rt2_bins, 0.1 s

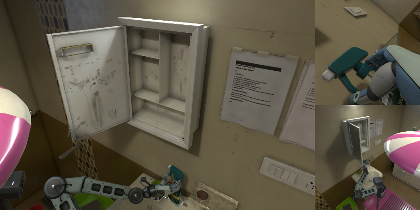R 728 -127 193, 98 -10 15, -12 -99 10, 60, tips 13 -1 104, 18 75 106, 3 70 106, -11 72 102, -23 70 92. Camera 29 -513 1084, 71 51 -49, 58 -82 0

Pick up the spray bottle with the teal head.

0 128 128 128 128 128 128 125 128 129 128 128 128 128 128 128 128 128 128 128 128 127 128
